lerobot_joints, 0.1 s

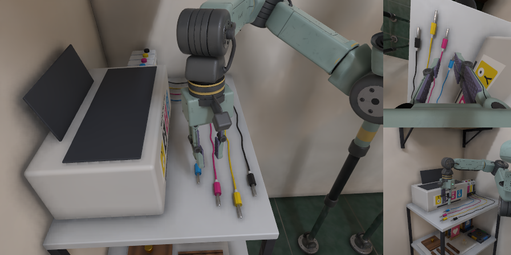R joints 54 109 -73 118 -64 93 -37, 611 80 94, -1 5 -100, 96 27 0, 32. Torso joints 571. Camera 634 463 479, 2 -77 -63, -100 2 -5
{"j1.pos": 53.8, "j2.pos": 108.5, "j3.pos": -73.3, "j4.pos": 118.3, "j5.pos": -64.1, "j6.pos": 92.7, "j7.pos": -37.2, "grip.pos": 27, "t1.pos": 570.7}

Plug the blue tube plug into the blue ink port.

{"j1.pos": 57.6, "j2.pos": 108.5, "j3.pos": -77.4, "j4.pos": 118.4, "j5.pos": -66.5, "j6.pos": 89.3, "j7.pos": -29.6, "grip.pos": 27, "t1.pos": 570.9}
